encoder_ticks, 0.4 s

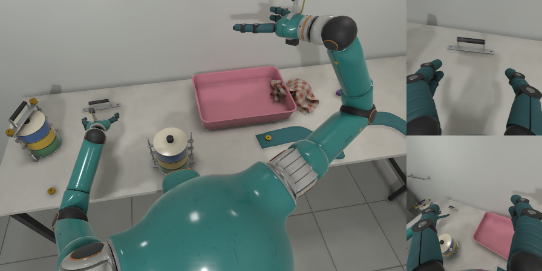R joints 26 83 50 125 -93 84 -57, 386 -375 572, 93 22 -29, 20 -98 -9, 126, tips 0 -75 146, 12 74 147, -12 74 147. L joints 50 23 -31 71 13 -43 123, 715 120 83, 84 -18 -51, -21 -98 1, 116, tips 0 67 146, 12 -66 147, -12 -66 147. Torso joints 481. Base. Camera -157 98 987, 52 -29 -81, -48 -88 0
2346,2987,2613,3467,992,3002,1401,126,0,-75,146,12,74,147,-12,74,147,2622,2309,1697,2860,2193,1561,3443,116,0,67,146,12,-66,147,-12,-66,147,481,0,0,2048

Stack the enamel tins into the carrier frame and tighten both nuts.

2345,2985,2618,3468,993,3006,1400,126,0,-75,146,12,74,147,-12,74,147,2620,2309,1697,2866,2191,1558,3445,116,0,68,146,12,-66,147,-12,-66,147,481,69,47,1998
